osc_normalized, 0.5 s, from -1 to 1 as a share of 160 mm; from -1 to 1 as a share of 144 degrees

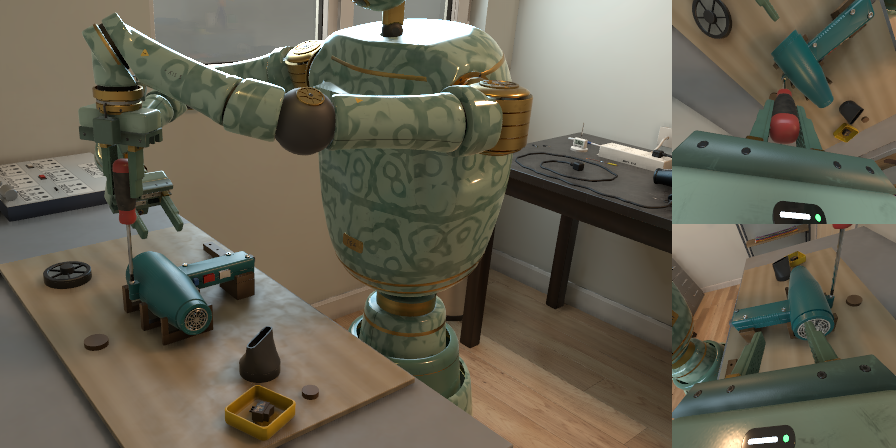R 473 -155 119, -2 91 -42, 100 2 1, 56. L 569 -50 241, 2 1 -100, -59 81 0, 29. Base. Camera 913 912 586, -57 -73 -37, -80 60 4

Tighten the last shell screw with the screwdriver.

[0.000, 0.000, 0.000, 0.000, 0.000, 0.000, -0.02, 0.004, -0.007, 0.000, 0.000, 0.001, -0.416, 0.98, 0.000, 0.000, 0.000]
